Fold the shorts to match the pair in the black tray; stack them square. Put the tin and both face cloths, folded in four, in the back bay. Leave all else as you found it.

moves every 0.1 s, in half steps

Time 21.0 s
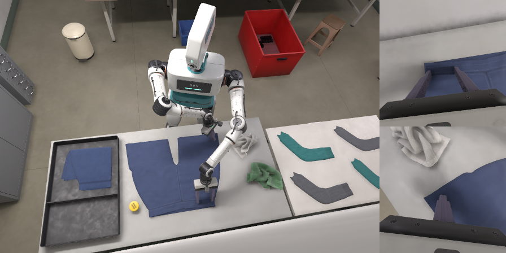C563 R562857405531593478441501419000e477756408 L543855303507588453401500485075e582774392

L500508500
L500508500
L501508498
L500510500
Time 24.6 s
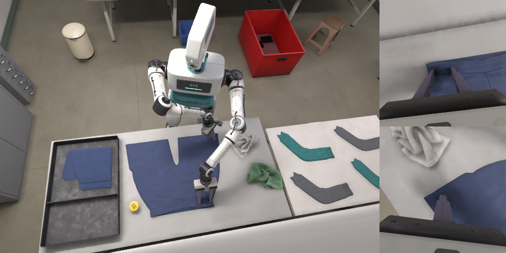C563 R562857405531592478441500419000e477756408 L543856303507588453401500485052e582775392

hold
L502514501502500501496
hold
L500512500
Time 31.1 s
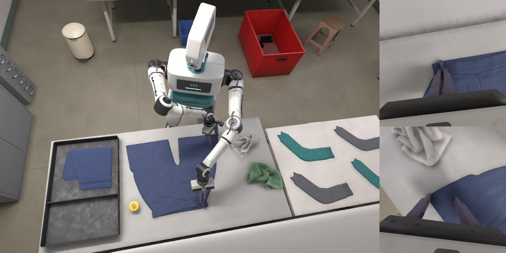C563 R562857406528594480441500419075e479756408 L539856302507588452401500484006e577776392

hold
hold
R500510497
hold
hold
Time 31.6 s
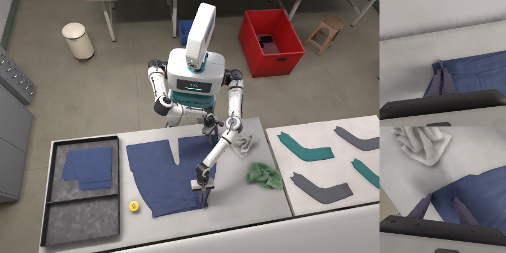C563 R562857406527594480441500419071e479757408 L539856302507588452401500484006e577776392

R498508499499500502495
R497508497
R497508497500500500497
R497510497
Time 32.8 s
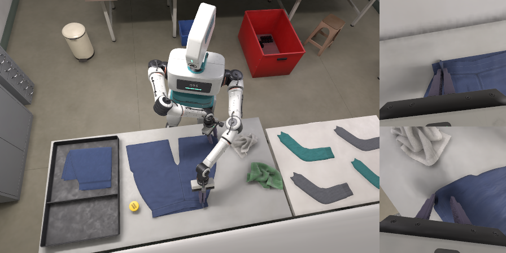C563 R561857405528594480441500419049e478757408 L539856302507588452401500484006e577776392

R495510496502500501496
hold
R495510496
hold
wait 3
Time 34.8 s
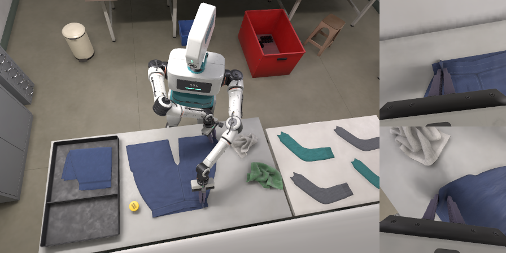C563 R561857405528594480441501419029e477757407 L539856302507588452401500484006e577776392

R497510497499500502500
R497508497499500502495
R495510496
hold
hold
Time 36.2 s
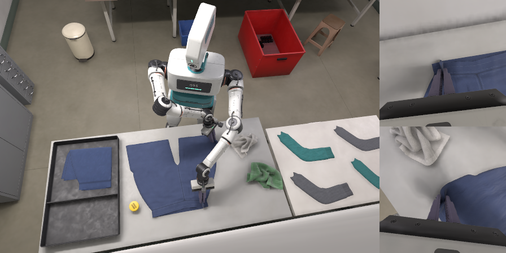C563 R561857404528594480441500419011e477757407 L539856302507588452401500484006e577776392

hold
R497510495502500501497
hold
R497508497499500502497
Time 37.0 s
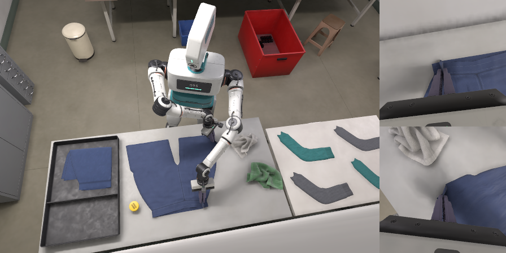C563 R560857404528594480441500419004e477757407 L539856302507588452401500484006e577776392

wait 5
R495500496 L496510502
R494492495 L494504501
R494478498 L492496501
R494464498 L490488502500502500500
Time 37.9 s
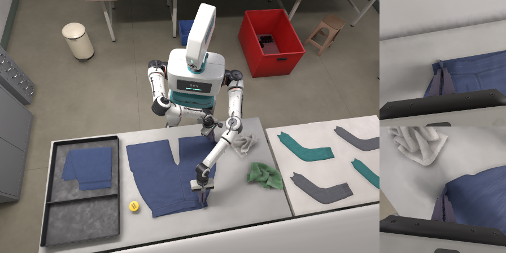C563 R559854403527594480441500419004e475755407 L538856303507588453401500485006e576776392

R491456498 L490478500497502500500
R488452498 L491476498496500499500
R484450497498502499500 L491476498
R483450496498506499500e477462509 L488476498496500499500
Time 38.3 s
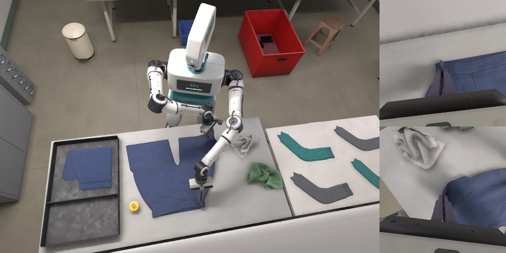C563 R557844403527594479440500420004e470749408 L536851303507587451401500485006e576773392

R480450496498506499500 L488478498494500501500
R476452498498506499500 L491482498494500501500
R471454497498506499500 L490482497496500499500
R470454496498506499500 L487482497496500499500
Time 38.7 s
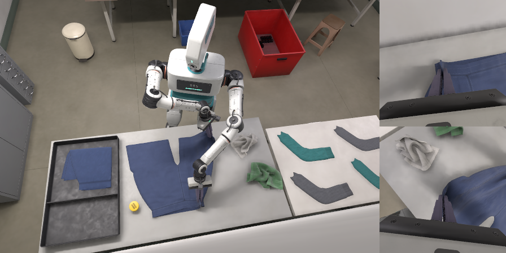C563 R552833402528593477437499423004e464742411 L534847302508585448401500485006e576770392

R468458495498506499500 L487484497496500499500
R468462495501506498500 L487486497496500499500
R465464495500508500500 L484486497496500499500
R464466496498512499500 L484484497496500499500
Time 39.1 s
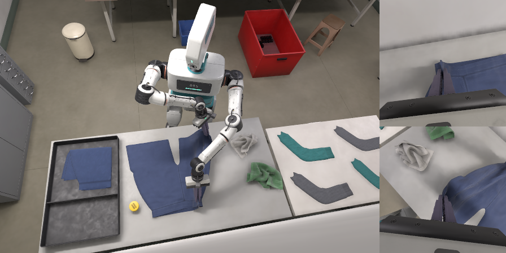C563 R544824401527593475433500426004e455737413 L531843302508583445401500485006e574769393

R463466495497514497500e463474519 L484486497494500501500
R459468493498514499500e462474521 L483488496494500501500
R457470493498514499500 L480488496496500499500
R454472493498514499500 L480488496496500499500
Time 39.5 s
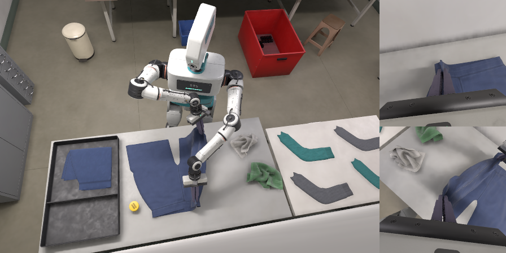C563 R535817399526592470425500434004e446732417 L527840301509581443401500485006e571768393

R452474492498512499500 L480490496496500499500
R452476492498512499500 L480490496496500499500
R454480493500512500500 L480492496496500499500
R460484495500512500500 L483494496496500499500
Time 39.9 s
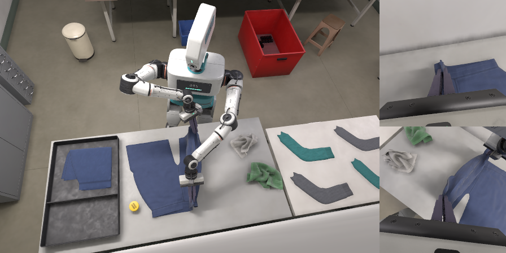C563 R525811398524591467419500441004e436731422 L522838300509580440401500485006e567768394

R470488496498508499500 L487496497
R480492496 L491496498497500500500
R488496498500504500500
Re502492504
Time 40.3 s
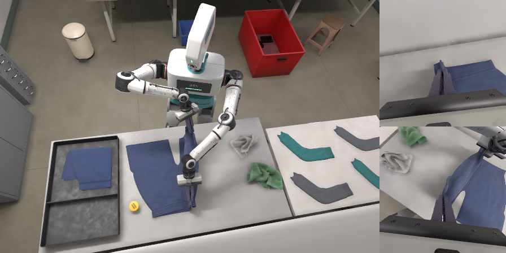C563 R520809397524591465417500444004e431731425 L520837300509579439401500485006e565768394

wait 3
R500500500
hold
L501500498
R503500500 L503500500 B499500498
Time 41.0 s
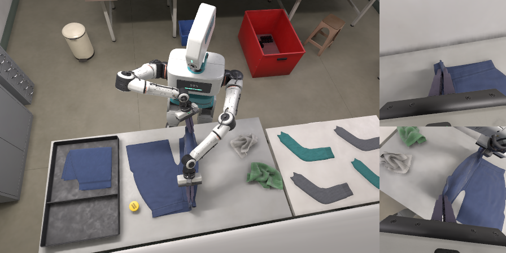C563 R520809397523591465417500445004e431730425 L520837300509579439401500485006e565768394

R503500500500498500500 L506500499 B499500496
L506500499 B500500494
R504500501 L508500499500498500500 B501500493
R508500499502498501500 L514500499 B500500491
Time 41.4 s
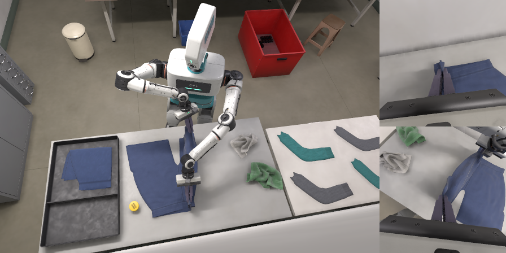C563 R519810397523591465416500445004e431730426 L518837300508579439401500486006e565767393

R510500500 L521500499500496500500 B500500490
R512500502500496500500 L524498499 B500500488
R513500500 L525498498500496500500 B500500486
R514500499500496500500 L530500499500496500500 B500500485
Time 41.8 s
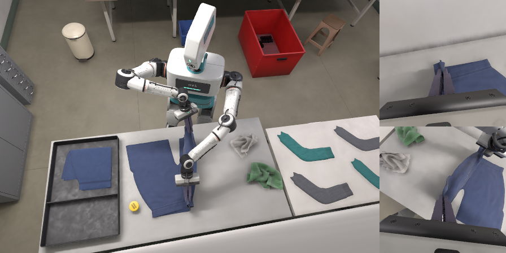C563 R518810397522591465416500446004e431730428 L516837300508579439401500487006e565766391

R516500500500494500500 L534500500498494499500 B500500484
R518500500500494500500 L540500499498494499500 B500500482
R521498499500494500500 L543502499500494500500 B500500481
R523498498500494500500 L547500497500492500500 B500500480
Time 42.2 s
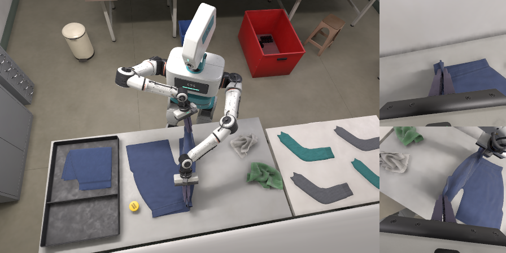C563 R517809397522591464415499447004e430730431 L515837300507578438401500488006e566764388

R524500499500492500500 L548500498500492500500 B500500479
R524500499500492500500 L550500499500492500500 B500500479
R526500500501492498500 L554500498500492500500 B500500478
R528500500501492498500 L557500497500492500500 B500500477
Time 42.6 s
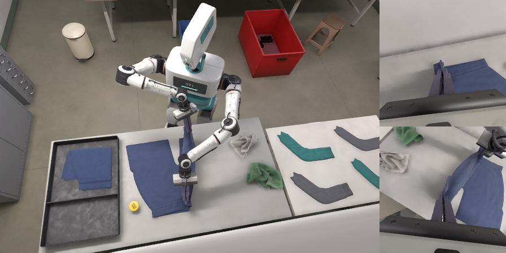C563 R517810398522591465415500447004e430731435 L514837300507578438401500488006e567762384

R527500499500492500500e519496492 L557500497500492500500 B500500476
R527500499500492500500 L559500497500492500500 B500500476
R528498497500492500500 L561500498500490500500 B500500477
R530498499500490500500 L562500497500490500500 B500500477
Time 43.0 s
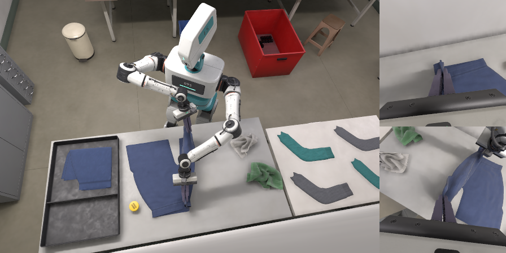C563 R516809397521591465415500448004e431731440 L513837301507578438401500489006e569760379

R530500499500490500500 L562500497500490500500 B500500476
R530500499498492499500 L561500498500490500500 B500500476
R530500499500492500500 L559500497501492498500 B500500477
R530500499500490500500 L559498497500492500500 B500500478
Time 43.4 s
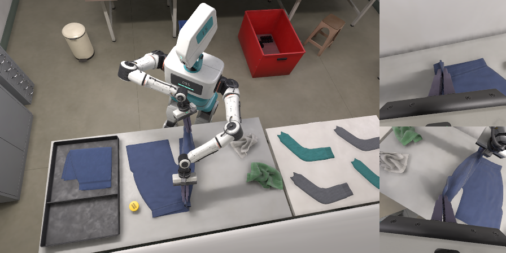C563 R516809397521591464415500448004e432732443 L513837300507578438401500489006e570758376

R530500499500490500500 L561500498500490500500 B500500478
R530498499500492500500 L559500497500490500500 B500500479
R527498499500492500500 L557500497500492500500e534488502 B500500480
R527500499500492500500 L555500496500492500500 B500500481
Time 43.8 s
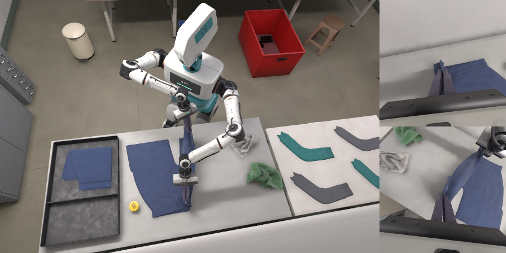C563 R517809397521591464415499448004e433733446 L514837300507578438401500489006e572756373

R524500499500492500500 L551500498500492500500 B500500482
R524500499500492500500 L550500499500492500500 B500500483
R523500498500494500500e514498493 L548500498500492500500 B500500484
R521500499500494500500e512498495 L544500497501492498500 B500500486
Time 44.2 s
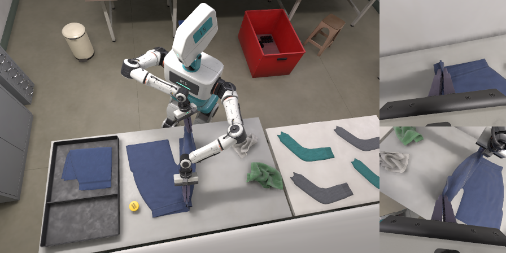C563 R517810397521591464415499447004e434734449 L515837300507578438401499488006e573755371

R518498500500494500500e509500495 L541500497501494498500 B500500487
R518500500501494498500e509502495 L538500498500496500500 B500500489
R518500500501494498500e508502494 L533498498500496500500 B500500491
R514500499500496500500e508502494 L530500499500494500500 B500500492
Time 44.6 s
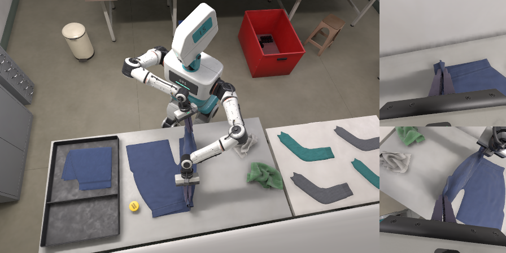C563 R518809397523591465416500446004e435734451 L516837300508579439401500487006e575755369

R511498499 L524500499 B500500494
R510500500500498500500 L521502499498496499500 B500500496
R507500501500496500500 L517500498 B500500498
R504500501 L514500499500498500500
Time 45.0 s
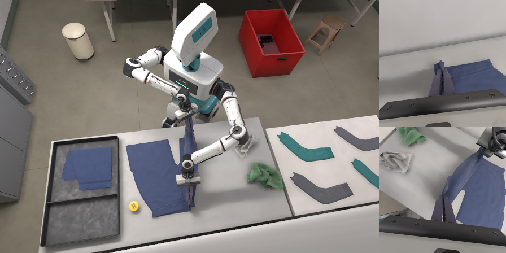C563 R519810397523591465417500445004e436735451 L519837300509578438401500486006e576755369

R504498501 L510498500
L506500499
R501500498
L503500500
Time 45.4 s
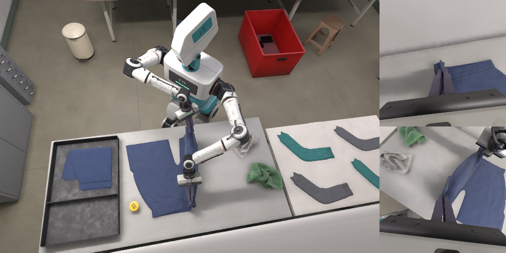C563 R520809397523591465417500445004e437735451 L520837300509579439401500485006e577755369

hold
hold
hold
L500500500
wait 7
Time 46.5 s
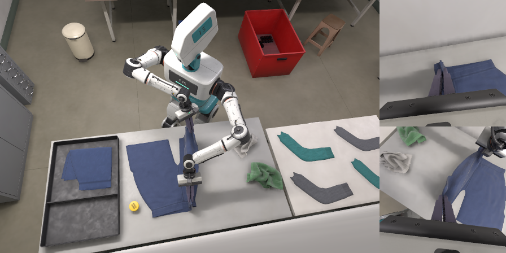C563 R520809397523591465417500445004e437735450 L520837300509579439401500485006e578755369

R493496499500502500500 L496498499
R484492497501504498500 L494496498e497508497
R475490495503508497500 L491496498498500499500e495514496
R467488493503510497500 L490496497498498499500e490510497
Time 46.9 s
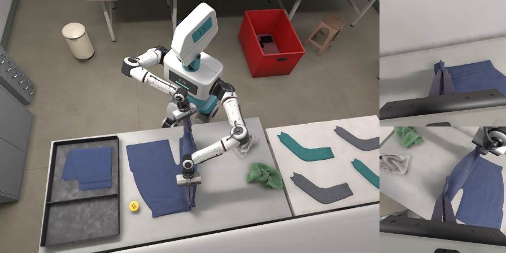C563 R516808396523591465414502448004e434735452 L519837300510578439401500485006e577756369

R459486493503512497500 L485494496497498497500e480506496
R452484492505514497500 L480492496497498497500
R444486490505518497500 L478494495
R442488489504518495500 L479496493498498496500
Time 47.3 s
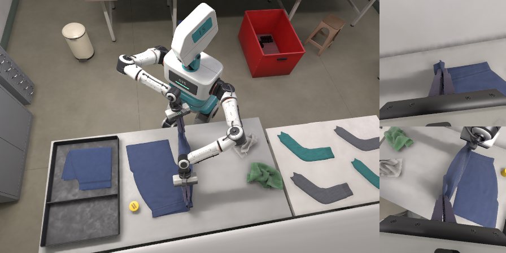C563 R504805394521591465409506459004e427735456 L515835299512577438401502484006e573757368

R441490490504518495500 L478496495498498496500
R439492489505518497500 L475496495497498497500
R441494490505518497500 L478496495497498497500
R442496491504518495500e471502526 L481498495497498497500
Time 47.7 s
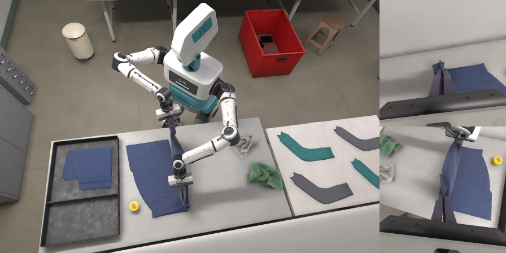C563 R491803392520592465405510471004e420737461 L510834298515576437402504482006e566757368

R441498490504518495500e471502526 L478498495498498496500
R441500490504518495500e474506522 L478500495498496496500
R442504491504518493500e470514524 L478502495
R442506491502516491500e468518526 L478504495498498499500
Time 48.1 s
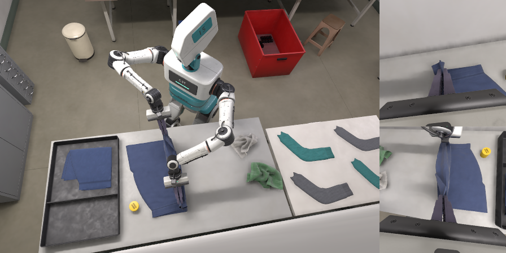C563 R478804389520591465402516485004e413739466 L505834297518575436402506479006e558758368

R442512491502514491500e468520526 L478504495497498497500
R442518491503516490500e470524524 L478506495498498496500
R442522491502516491500e470526524 L478508495498498496500
R444524490502516491500e472524524 L478510495
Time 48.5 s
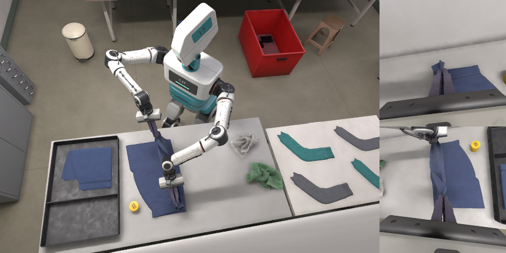C563 R466808387523590463403523496004e406744472 L500836296521574436403508478006e551761369

R444526490502516491500e475524524 L478510495497498497500
R445528491502514491500e477526522 L480510496497498497500
R448530494502514491500e479524522 L481512498497498497500
R452530492500516490500 L483510496497498497500
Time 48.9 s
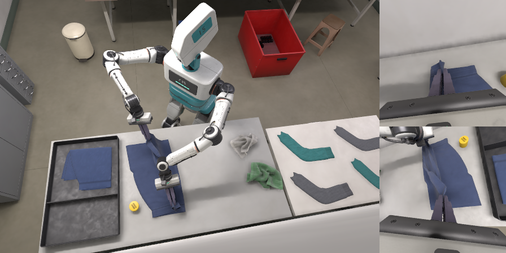C563 R454814385526589461405531507004e401750477 L495838296523573435403510476006e544764371

R455532492499516492500 L483512496
R457534493498514490500 L484512497498500499500
R459536493498514490500 L484512497498500499500
R459540493496514489500 L484514497
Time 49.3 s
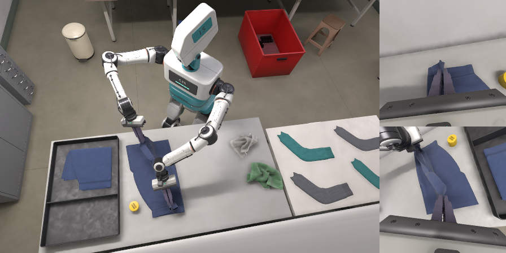C563 R445822383528586457409538517004e398756481 L492841295524572435404510475006e538767372

R461544494495514491500 L485514496496500499500
R464548496496514492500 L487514497
R468548497496512492500 L490514497498498499500
R473544496496512492500e493526512 L490512497498498499500
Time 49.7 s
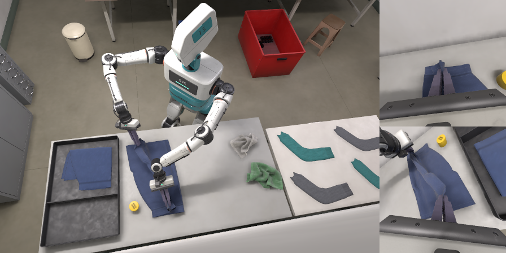C563 R437833382529582451414545524004e395764485 L489844295526571434404511474006e533771375

R475538495498510493500e495520509 L493512499
R481532498497508495500e496516507 L494510498
R487526500498506496500 L498508496498500499500
R490518500500504497500 L498506499
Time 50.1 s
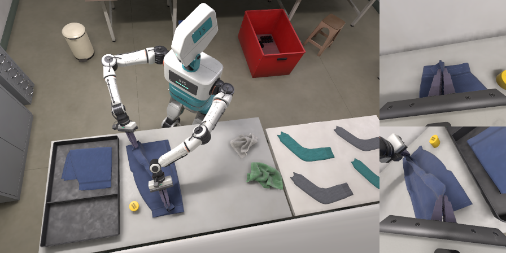C563 R433839382530580448418549528004e394768487 L487846295526570434404511474006e531774376

R496508499
R500502500500502500500
R500500500
hold
hold
